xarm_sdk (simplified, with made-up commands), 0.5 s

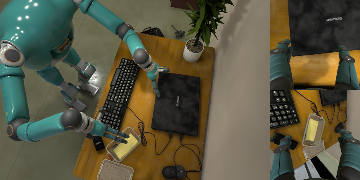R 661 -257 149, 45 25 -86, 87 8 48, 126, tips 0 -75 146, 12 74 147, -12 74 147. L 710 120 66, 47 17 -86, 22 -97 -7, 126, tips 0 75 146, 12 -74 147, -12 -71 148. Camera 865 -372 1037, -24 35 -91, 85 53 -2
right.set_servo_cartesian([661.4, -256.5, 149.0, 150.5, -10.3, 101.3])
right.set_gripper_position(850)
right.move_thumb(0.0, -74.9, 145.6)
right.move_index(11.5, 73.6, 146.7)
right.move_middle(-11.5, 73.6, 146.7)
left.set_servo_cartesian([709.7, 120.1, 66.4, -175.6, -29.8, 10.7])
left.set_gripper_position(850)
left.move_thumb(0.0, 74.9, 146.1)
left.move_index(11.5, -74.1, 146.5)
left.move_middle(-11.5, -71.1, 148.0)

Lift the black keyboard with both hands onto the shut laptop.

right.set_servo_cartesian([660.8, -254.0, 134.8, 150.5, -10.3, 101.3])
left.set_servo_cartesian([649.8, 151.6, 90.1, -167.8, -28.1, -11.8])
left.move_thumb(0.0, 75.2, 145.4)
left.move_middle(-11.5, -74.3, 146.7)
